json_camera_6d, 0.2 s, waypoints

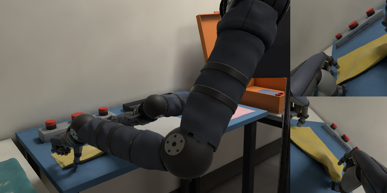R -82 154 1017, -14 85 50, -71 -44 55, 32, tips 15 15 124, 15 79 125, 7 44 74, -10 40 66, -21 39 59. L -234 193 912, -14 85 51, 63 47 -62, 32, tips 15 -14 124, 15 -79 125, 6 -44 74, -10 -40 66, -22 -39 59. Base. Camera 441, -6 -96 -26
{"right": {"position": [-0.082, 0.154, 1.017], "rotation": [-0.687, 0.282, -0.670, -0.712, -0.442, 0.545], "gripper": 0.032, "thumb": [0.015, 0.015, 0.124], "index": [0.015, 0.079, 0.125], "middle": [0.007, 0.044, 0.074], "ring": [-0.010, 0.040, 0.066], "little": [-0.021, 0.039, 0.059]}, "left": {"position": [-0.234, 0.193, 0.912], "rotation": [0.765, -0.236, 0.599, 0.630, 0.470, -0.619], "gripper": 0.032, "thumb": [0.015, -0.014, 0.124], "index": [0.015, -0.079, 0.125], "middle": [0.006, -0.044, 0.074], "ring": [-0.010, -0.040, 0.066], "little": [-0.022, -0.039, 0.059]}, "base": [0.000, 0.000, 0.000]}

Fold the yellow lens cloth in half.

{"right": {"position": [-0.081, 0.151, 1.015], "rotation": [-0.687, 0.279, -0.671, -0.714, -0.432, 0.552], "gripper": 0.032, "thumb": [0.015, 0.015, 0.124], "index": [0.015, 0.079, 0.125], "middle": [0.007, 0.044, 0.073], "ring": [-0.010, 0.040, 0.066], "little": [-0.021, 0.040, 0.059]}, "left": {"position": [-0.233, 0.190, 0.911], "rotation": [0.765, -0.232, 0.601, 0.631, 0.458, -0.627], "gripper": 0.032, "thumb": [0.015, -0.014, 0.124], "index": [0.015, -0.079, 0.125], "middle": [0.006, -0.044, 0.074], "ring": [-0.010, -0.041, 0.066], "little": [-0.021, -0.039, 0.059]}, "base": [0.000, 0.000, 0.000]}
